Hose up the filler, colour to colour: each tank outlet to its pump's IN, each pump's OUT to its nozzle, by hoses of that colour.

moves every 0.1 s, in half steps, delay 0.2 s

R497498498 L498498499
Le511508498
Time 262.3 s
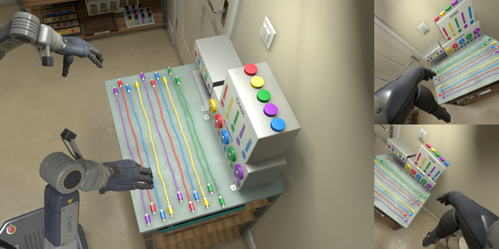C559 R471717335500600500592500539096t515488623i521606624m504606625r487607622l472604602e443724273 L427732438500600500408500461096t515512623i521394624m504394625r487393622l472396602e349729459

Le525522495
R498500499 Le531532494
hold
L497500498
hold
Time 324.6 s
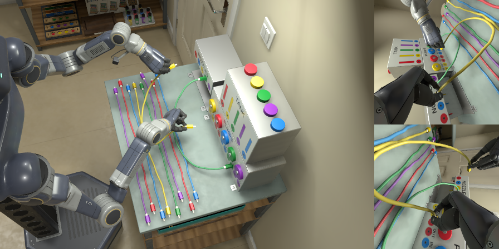C559 R515808432572569507489501599000t515537624i516556625m506545563r490543556l478541551e447801340 L496783483561571535452499587000t515465625i516445626m507455563r490458556l478458551e393791491

R552540529502482501500 L559508512498522499500
R551534516503488499500 L556512514500514500500e542466505
R543522510 L544510512e532472504
R534510507 L531504508t501488496i502511496r500500499
R518502504 L516500503t501490497i502510497
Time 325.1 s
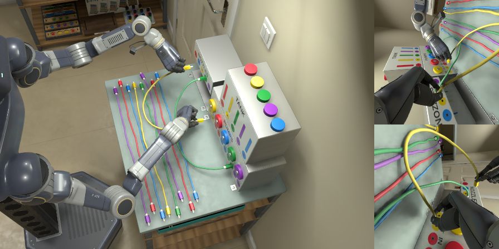C559 R526818443568570520472500596000t515537624i516556625m506545563r490543556l478541551e457793346 L510785485566572520471500596000t515464625i516445626m507455564r490458557l479458552e404782494

hold
Lt500490497
Lm500501500
hold
hold
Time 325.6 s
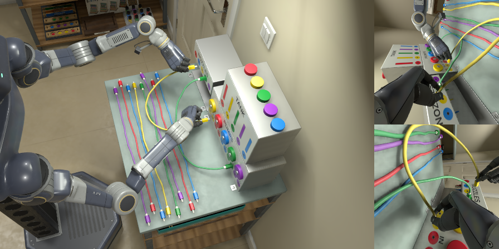C559 R531820444568570521471500596000t515537624i516556625m506545563r490543556l478541551e459790348 L515786487566572520471500596000t516464625i517445626m507455564r490458557l479458552e407779494

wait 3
R497498497
L497498495
hold
L499498497
R499498497
L499500497
L504512499
L512524502
L514530502
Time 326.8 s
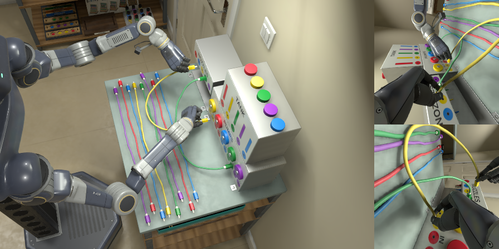C559 R531820444568570521471500596000t515537624i516556625m506545563r490543556l478541551e459790348 L515786486566572520471500596000t516464625i517445626m507456564r490458557l479458552e407780494

L514528502
R506496500 L512516502
R514494502 L510504501
R513494504 L510498503
R511498504 L512498502
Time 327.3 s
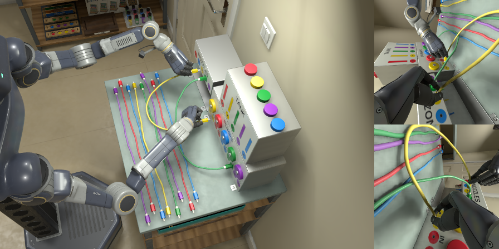C559 R531820444568570521471500596000t515537624i516556625m506545563r490543556l478541551e460790348 L518793487566572520471500596000t516464625i517445626m507456564r490458557l479458552e409781492

R515498505 L516498503
R518498504 L518496504
L514496502t500488496i501510496
Lt500487496i501512496l500500499
R511502499 Lt500485495i502514495m500499499r499499499
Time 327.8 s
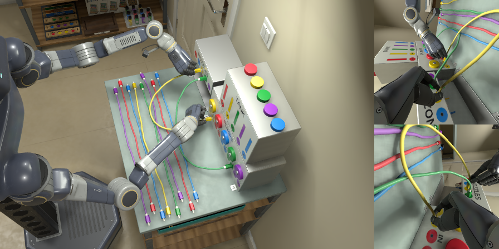C559 R535819445568570521471500596000t516537624i517556625m506545563r490543556l478541551e462787351 L522793489566572520471500596000t516464625i517445626m507456564r490458557l479458552e413778492

Lt500484495i502516494
Lt501482494i503517493
Lt501481493i504518492
hold
hold
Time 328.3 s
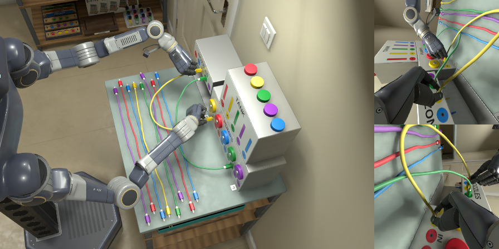C559 R536819446568570521471500596000t516537624i517556625m506545563r490543556l478541551e462786352 L523793488566572520471500596000t516464625i516445626m507455563r490457556l478458551e413777491

Lt498483494i492513494
Lt497481494i490513495
Li493515494
Lt502482494i500518493
hold
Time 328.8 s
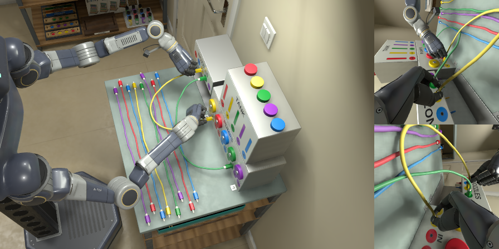C559 R536819446568570521471500596000t516537624i517556625m506545563r490543556l478541551e462786352 L523793489566572520471500596000t515463625i520445626m507455563r490457556l478458551e413778491

hold
Li493516493
Lt499482493i492514493
R514500496t502525490i504476489 L508498501t502473488i497525487
R520502496t503530486i505472485 L520502504t506468485i505531483
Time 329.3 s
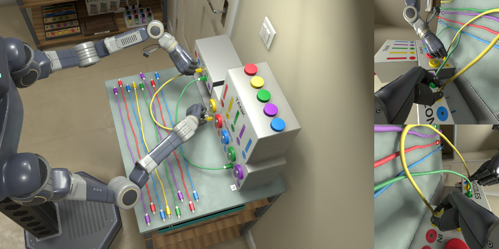C559 R536819446568570521471500596000t516537624i517556625m506545563r490543556l478541551e462786352 L523793489566572520471500596000t516462625i524447626m507455563r490457556l478458551e413777491

R528504496i505471485 L525502506i505532483
R536504499 L535502509
R542504499 L541504511
R546504500 L546504515
R548508501 L548506515
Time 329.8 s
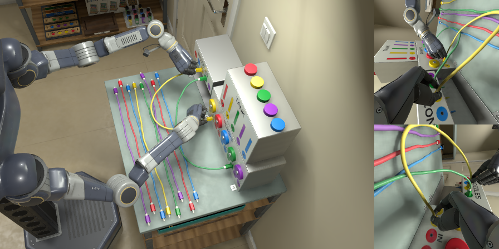C559 R536819446568571521470500595000t516538624i517556625m506545563r490543556l478541551e463785354 L523793489566573520471500596000t514462624i518446626m507455563r490457556l478458551e415776491

R546506500501502498500
hold
hold
hold
hold
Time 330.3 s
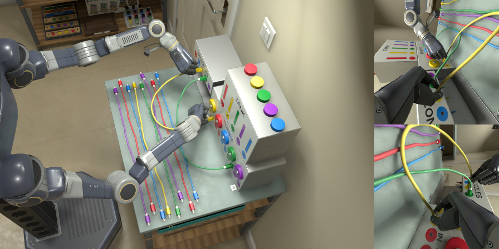C559 R538819446567571521469500595000t517538624i518556625m506545563r490543556l478541551e464783356 L523793489565573519472500596000t516461624i518446626m507455563r490457556l478458551e417774490

hold
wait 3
L536494512
L534492513
L532490512
hold
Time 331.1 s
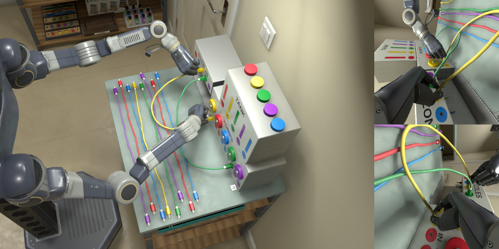C559 R538819446567571522469500595000t517538624i518556625m506545563r490543556l478541551e464783355 L524794489565574519472500596000t518462625i518447626m507455563r490457556l478458551e418774490

L530490512
hold
hold
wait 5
L521492507
L510494503
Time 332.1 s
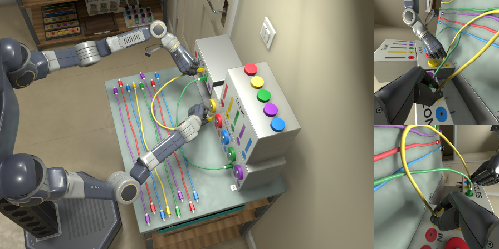C559 R538819446566572522469500595000t517538624i518556625m506545563r490543556l478541551e464783355 L524794489565574519472500596000t518462625i518447626m507455563r490457556l478458551e417775490

L503496499t501477490i503522489m500501502r500501502l500501501
L497498497t499496497i500503497m499500506r500500504l501503503
L497498495t498509499i498489499m499502508r501503507l501502507
L499498496t499511500i498487500m500501508r500502507
Lt499510500i498486500r500501505l500500504
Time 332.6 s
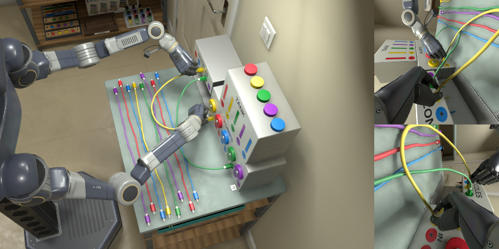C559 R538819446566572522469500595000t517538624i518555625m506545563r490543556l478541551e464783355 L523794489567572521471500596000t515463624i517445625m506455567r490458559l478460553e415777491

Lt500505500i499494500r500500502
L504510501500500500500t500501500i500499500m500500501r500500502l500500501
L500510500501500498500i500502500
L500510500501500496500r500500501e484510505
L500510500501500496500t500499500i500501500
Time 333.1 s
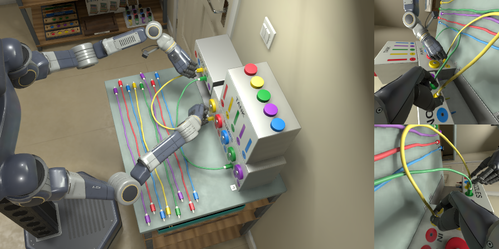C559 R538819446566572522469500595000t517538624i518555625m506545563r490543556l478541551e464783355 L521793488567571521471500596014t515474624i515432625m507457574r490460566l478461559e413778491

L502508501
hold
hold
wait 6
L512508502
L516510503
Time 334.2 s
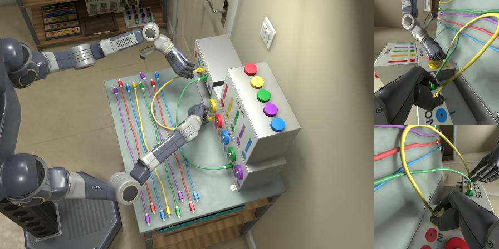C559 R538819446566572522469500595000t517538624i518555625m506545563r490543556l478541551e464783355 L520793488569569521471500596012t515473624i515433625m507457574r490460566l478461559e410781491

L515512505
L513510504
hold
hold
hold
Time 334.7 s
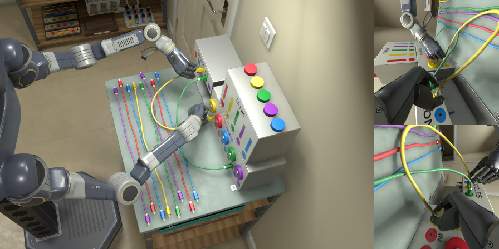C559 R538819446566572522469500595000t517538624i518555625m506545563r490543556l478541551e464783355 L521794489569569521471500596012t515473624i515433625m507457574r490460566l478461559e411780491

L518502504
L524498503t500497500i500503500
L520500502t500496500i500504500
Lt500496500i500504500
Lt500496500i500504500
Lt500497500i500504500
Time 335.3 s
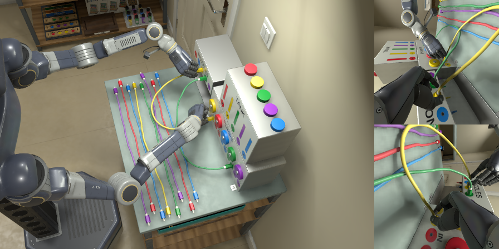C559 R538819446566572522469500595000t517538624i518555625m506545563r490543556l478541551e464783355 L524793489569569521471500596009t515470624i515436625m507457574r490460566l478461559e413778491

Lt500497500i500504500
Lt500496500i501505500
Li501505500
Lt500501500i501505500
Lt500499500i500502500
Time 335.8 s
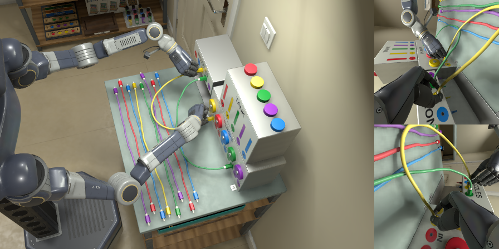C559 R538819446566572522469500595000t517538624i518555625m506545563r490543556l478541551e464783355 L524793489569569521471500596001t515466624i516442625m507457574r490460566l478461559e413778491

L510506501t501493498i501506498m500500499r500500499
Lt501487497i502511496m500500497r500500497l501500497
Lt501484495i502514494
Lt501484495m500500497r500500497
Li502515494m500500497r500500497l501499498
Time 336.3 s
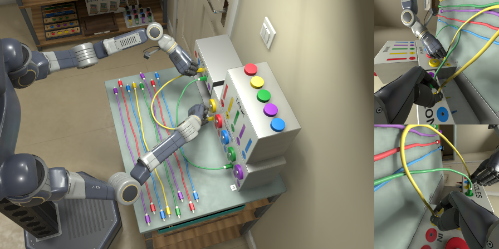C559 R538819446566572522469500595000t517538624i518555625m506545563r490543556l478541551e464783355 L524793489569569521471500596000t515464624i517445626m507456573r490460565l479461559e413778491

Lm500500497l501499498
Lt501484495i503516494m500500497r500500497l500500498
Lt501484494m500500497r500500497l500500498
Lm500500497l500500498
Lm500500497r500499497l500499498
hold
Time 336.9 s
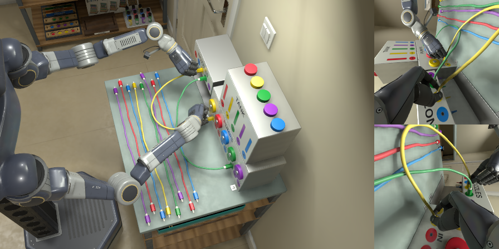C559 R538819446566572522469500595000t517538624i518555625m506545563r490543556l478541551e464783355 L524793489569569521471500596000t516463624i517445626m507456567r490460559l479460554e413778491

Lm500499498l500499499
Lr499499499l500499499
Lt502480493i503520492r499498499
L515506505t503471487i505528485
L520506509t503469486i506530484
L527504513
L535504515
L539504517
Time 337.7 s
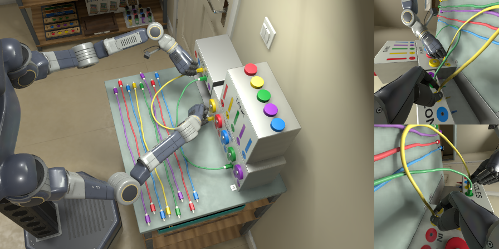C559 R538819446566572522469500595000t517538624i518556625m506545563r490543556l478541551e464783355 L524794489569570521471500596000t516463624i516445625m507455563r490458556l478458551e414778491

L542504520
L542504520
hold
hold
hold
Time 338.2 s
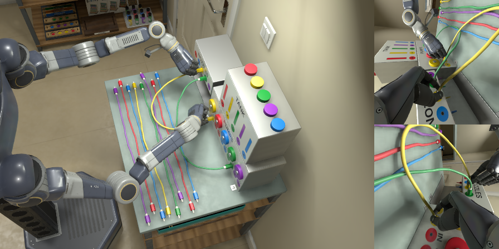C559 R538819446567571522469500595000t517538624i518556625m506545563r490543556l478541551e464783356 L524793489568571519472500596000t517462624i517445626m507455563r490457556l478458551e416775490

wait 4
L543506518
L545506518
hold
L546506519
hold
hold
hold
R516500497t501526489i503475488 L533506515t501473488i504526487m500500499
R495498496t501523490i503478489 L520506509t500476490i503523489
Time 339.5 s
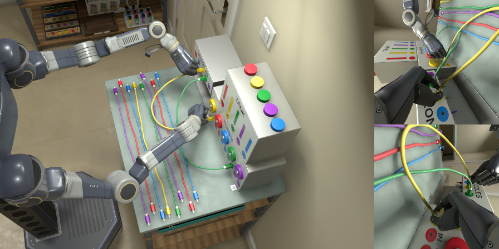C559 R538819446567571522469500595000t517538624i518556625m506545563r490543556l478541551e464783356 L525793489567571519472500596000t518463624i518446625m507455563r490457556l478458551e417775490

R492500498t501521492i503479491 L505506504t500478491i503521490
Rt501520492i503480491 L490506497t500480492i503520491
R497498497t501519493i503482493 L480504491t500481493i503519492
Rt501518493 L473504487i504518492
Ri500482493 L473500487t501482494i503518493
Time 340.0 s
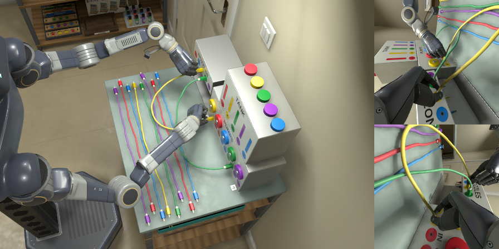C559 R537819446568570521471500596000t516538624i517556625m506545563r490543556l478541551e463786352 L524794489569570521471500596000t516463624i516445625m507455562r490457556l478458551e413779491

Ri503483493 Li501515493
Rt502517494 Lt505486495i498511495
L488496490t506491498i501507498m500500501
Lt505493498i499505498m500500503r500500502l501501502
Li500506498m500501504r500501503
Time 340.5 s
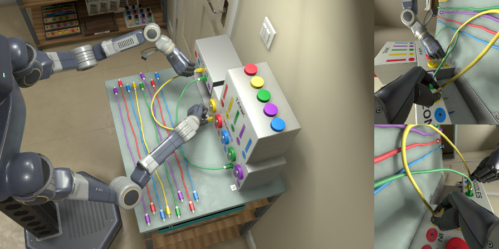C559 R537820446568570521471500596000t515538624i516556625m506545563r490543556l478541551e462787351 L521795489569569522470500595000t510462624i518448625m507455562r490457556l478458551e409782491

Ri503484494 Lt505492498i501508497m500501504r500501503l501501503
Lt505491498
Lt505490497i501510496
Lt505489497i501511496
Rt501517494 L492498493i502511496m500500499r500500499l500500499
Rt501511496i501489496m500500502r500499502l500500501 L499500497t505494498i501506498m500500501r500500501l500500501
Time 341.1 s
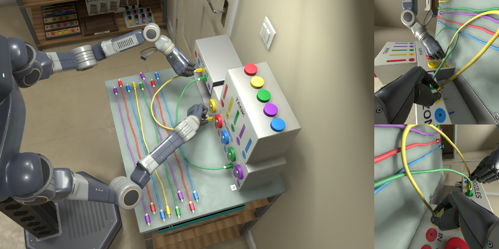C559 R537819446568570521471500596000t515538624i517556626m506545563r490543556l478541551e462787351 L521794488569569521470500596000t511462624i516446626m507456567r490459560l479459554e409782491

R495498496t500501499i500499499m500497504r500499504l501497503 L504504499t505502499i500497499m500499503r500502503l501501503
Rt500493500i499506500m500499509r500497507l501498505 L504502499t504508500i499491500m499500506r500503504l501502503
R496498499t500492500i499507500r500498507l500499504 Lt504508500i499490500m499500506r500502504l500501503
Rt500493500i499507500m500501505l500500503 Lr500500502
R499498497t500497500i499503500m500500502 L496496499l500500502
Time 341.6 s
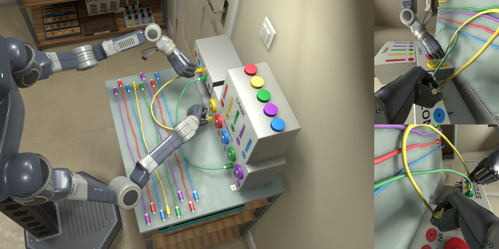C559 R537819446568570521471500596002t515534624i516559625m506543570r490540562l479539555e462787352 L522795489569569521471500596002t515466624i516441625m506456572r490461563l479461557e410781491

R493490496m500500502r500500502l500500502 L490484497t500501500r500499501
R486478491e504496487 L479472493500498500500e488496511
R480468485501504498500t500501500l500500502 L453466489501490498500r500499501e464512514
R474462477501508498500 L429468486501480498500
R467470464501516498500l501500501 L413476483499472497500
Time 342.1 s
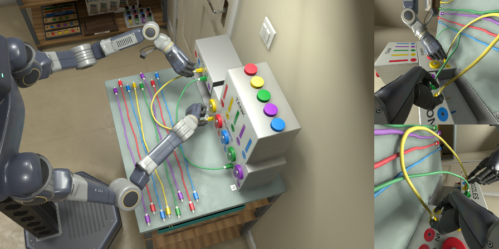C559 R535816445568570520471500596010t515529624i515564626m507544574r490540566l478539559e462786350 L519791488569569522469500595009t515470624i516436625m506456574r490460565l479461559e409781492

R468478454503524497500 L407482483497466495500
R470482449504528495500 L408486485497464495500
R471480447504528495500t500501500i500498500 L414488485499464496500t500498500i500501500
R471480447506528495500 L422494488499464497500t500497499i500504499m500500499
R470482449506528495500i500499500 L432500491497462497500t500499500i500501500m500501500
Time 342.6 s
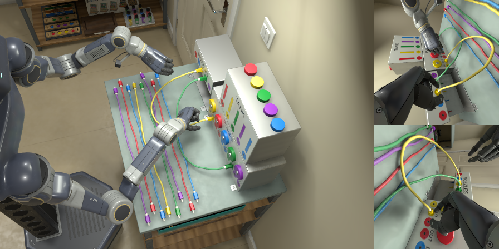C559 R527809433574567508490498599009t515530624i515564626m507544574r490540566l479539560e456794342 L495786485562567541443503582009t515471624i516436625m506456574r490460566l479461559e391794489

R472484449504528495500 L443508494497462495500t500496499i500504499m500500499
R474484450504528495500 L455514496497464495500t500491498i501509497m500500497r500500497l501499498
R480488450504528495500 L466520500497464497500t499500500i500501500m501500500r500500501l501500500
R485494453504528495500 L474526502498464499500t500497499i500503499m500500499r500500499l500500499
R489500455503528497500 L478530503498462499500t500506502i499493502m500500502r500500502l500500501
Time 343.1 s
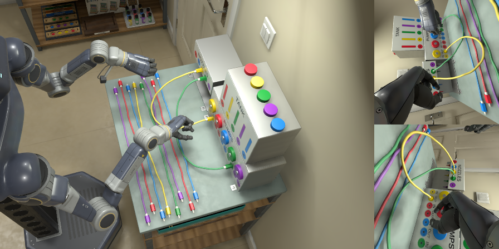C559 R520805419576564492516493598007t515531624i515563626m507544574r490540566l479539560e442804338 L478788485548566558418509557000t516463622i516444623m506456572r490460564l479461558e380806474

R493504456501528496500 L477530505499462497500r500500501l500500501
R499506458501528498500 L475530505501464498500
R502510461501528498500 L475530507500464500500
R502510461500530500500 L475532507500462500500
R503510459499530502500 L475536507500462500500
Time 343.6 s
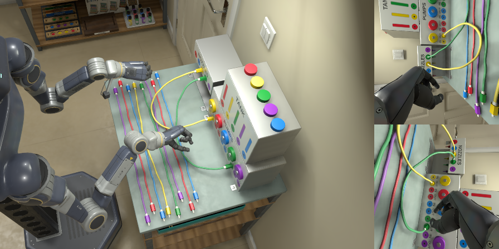C559 R518805406574562474541490590007t515531624i515563626m507544574r490540566l479539560e432809339 L471796486526567570404511526006t515469624i516438625m506456574r490460566l479461560e376812458

R505510459499528502500 L472536508501464503500
R505510459497528501500 L472536510501464504500
R503510459497528503500 L470538509501462504500
R504510461498528506500 L469542511501462504500
R504510461498528506500 L467544512502464507500
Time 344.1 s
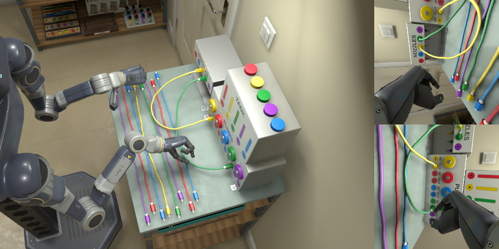C559 R519809394563563454565491576007t515531624i515563626m507544574r490540566l479539560e430810340 L463806489499567574401509491007t515469624i516438625m506456574r490460566l479461560e373814449

R505508459496528505500 L471542512501464509500
R505508459496528505500 L493542517500468506500
R504510461497528503500 L518538523501474504500e549488564
R506512462497526503500 L545526525501484504500e563480573
R506512462497526503500 L565514525501496504500
